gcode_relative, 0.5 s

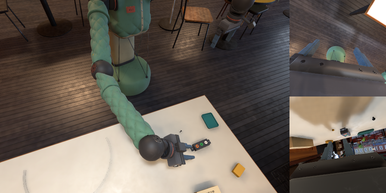R 1136 -320 56, 37 74 -56, -90 44 0, 33. L 804 139 223, 0 0 -100, 0 -100 0, 110. Camera 1169 -607 706, -46 35 -82, 54 84 6

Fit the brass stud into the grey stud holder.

T1 G91 G1 X4.2 Y2.2 Z-1.3 A0.6 B0.1 C-0.9 S33.1
T2 G91 G1 X0.0 Y-0.5 Z0.1
